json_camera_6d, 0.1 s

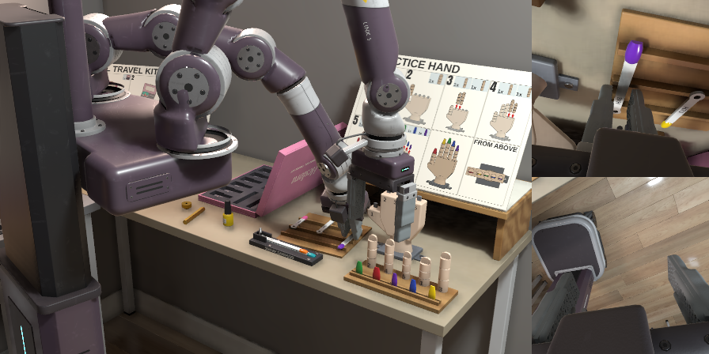R 185 74 1123, 0 93 37, 61 29 -74, 94. L 194 121 1542, 23 70 68, -85 -19 49, 18. Base. Camera 1494, -1 -93 -37
{"right": {"position": [0.185, 0.074, 1.123], "rotation": [0.795, -0.226, 0.563, 0.606, 0.290, -0.740], "gripper": 0.094}, "left": {"position": [0.194, 0.121, 1.542], "rotation": [-0.468, 0.689, -0.553, -0.853, -0.189, 0.486], "gripper": 0.018}, "base": [0.000, 0.000, 0.000]}

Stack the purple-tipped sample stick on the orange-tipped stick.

{"right": {"position": [0.185, 0.074, 1.123], "rotation": [0.795, -0.226, 0.563, 0.606, 0.290, -0.741], "gripper": 0.094}, "left": {"position": [0.195, 0.124, 1.543], "rotation": [-0.467, 0.690, -0.553, -0.853, -0.188, 0.487], "gripper": 0.018}, "base": [0.000, 0.000, 0.000]}
